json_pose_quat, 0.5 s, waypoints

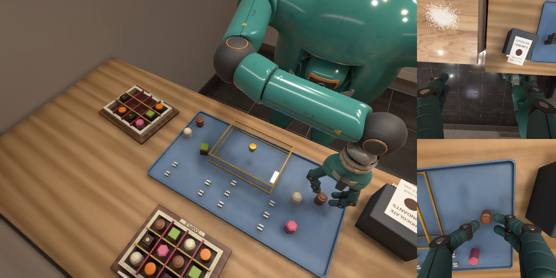R 454 130 56, 0 -1 -100, 4 100 -1, 24, tips 0 -21 145, 12 20 146, -12 20 147. L 341 440 295, 0 0 -100, 0 -100 0, 126, tips 0 75 145, 12 -74 147, -12 -74 147. Base. Camera 816 25 614, -51 -32 -80, -52 85 -1
{"right": {"position": [0.454, 0.130, 0.056], "rotation": [0.001, -0.019, -1.000, 0.004], "gripper": 0.024, "thumb": [0.000, -0.021, 0.145], "index": [0.012, 0.020, 0.146], "middle": [-0.012, 0.020, 0.147]}, "left": {"position": [0.341, 0.440, 0.295], "rotation": [0.000, -1.000, 0.000, 0.000], "gripper": 0.126, "thumb": [0.000, 0.075, 0.145], "index": [0.012, -0.074, 0.147], "middle": [-0.012, -0.074, 0.147]}, "base": [0.000, 0.000, 0.000]}

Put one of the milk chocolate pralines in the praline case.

{"right": {"position": [0.453, 0.127, 0.037], "rotation": [-0.004, -0.019, -1.000, 0.002], "gripper": 0.026, "index": [0.012, 0.021, 0.146], "middle": [-0.012, 0.021, 0.147]}}
